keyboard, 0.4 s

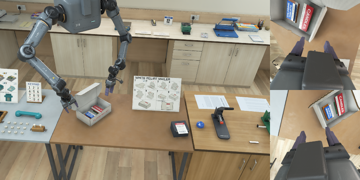R -429 1237 1413, 14 95 29, 80 -28 53, 70. L -172 1283 1682, -18 96 -23, 40 28 87, 70. Base. Camera 1442, 2 59 80, 100 -4 0

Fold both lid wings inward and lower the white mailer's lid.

R> a90 f17 w13 i4 e15 L> a7 r21 w102 q15 j6
